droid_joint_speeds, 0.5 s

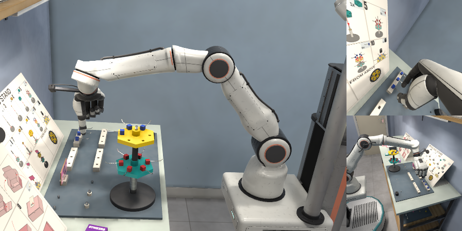R joints 3 33 71 -65 86 65, 730 -174 94, -1 -2 -100, 13 -99 2, 9, tips 21 45 177, 22 88 178, 9 62 106, -14 57 94, -30 55 85. Torso joints 334. Base. Camera 543 1111 721, -11 -91 -40, -99 8 9

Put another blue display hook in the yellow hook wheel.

[0.02, 0.28, -0.27, -0.05, 0.13, 0.09, 0.93, 0.000, 0.000, 0.000, 0.000, 0.000, 0.000, 0.000, 0.000, 0.000, 0.000, 0.000, 0.000, 0.000, 0.000, 0.000, 0.000, 0.000, 0.000, 0.000]
